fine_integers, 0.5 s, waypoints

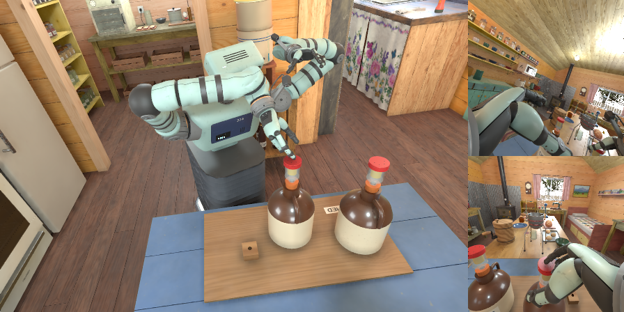R 618 -9 294, 45 49 -75, 74 -67 0, 37, tips 13 6 105, 15 74 106, 5 37 62. L 396 178 396, 73 -64 -25, -69 -66 -29, 81, tips 13 10 103, 18 -89 104, 3 -89 105. Camera 1067 -333 693, -75 27 -60, 41 91 -10
61840,-948,29440,-24698,-10919,-9364,3666,1317,594,10464,1518,7390,10554,545,3651,6220,39633,17813,39552,20014,-11358,17460,8060,1270,1026,10333,1783,-8897,10428,342,-8945,10526

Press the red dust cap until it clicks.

62003,-1008,27916,-24714,-10844,-9225,3579,1328,562,10463,1253,7172,10551,546,3622,6176,39717,17837,39505,20027,-11370,17444,8060,1269,1025,10334,1785,-8896,10429,342,-8945,10527
